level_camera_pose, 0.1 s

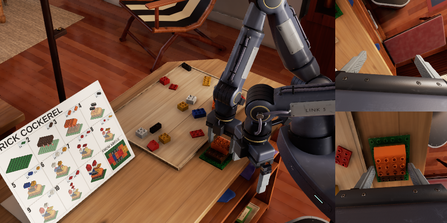R 195 1036 1080, 0 100 0, 79 0 -61, 74. L 214 816 751, 0 100 0, 38 0 -92, 110. Base. Camera 1084, 1 64 77, 100 -1 0
R549759520500600500579500439074 L554704438500600500538500408110 B500500500

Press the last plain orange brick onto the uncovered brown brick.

R549753524500600500575500434074
